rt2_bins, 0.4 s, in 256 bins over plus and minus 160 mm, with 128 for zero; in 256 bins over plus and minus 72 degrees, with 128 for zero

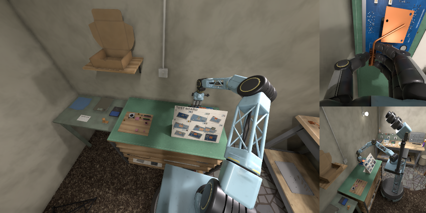R 877 58 904, 1 1 -100, -99 -14 -1, 13, tips 0 -19 175, 30 12 178, 0 17 177, -30 15 178. Base. Head 15 48. Camera 16 224 1741, 65 17 -74, 26 -97 0

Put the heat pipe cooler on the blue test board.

0 129 126 126 128 128 129 255 128 128 128 128 128 128 128 128 128 128 128 128 128 128 128 128 128
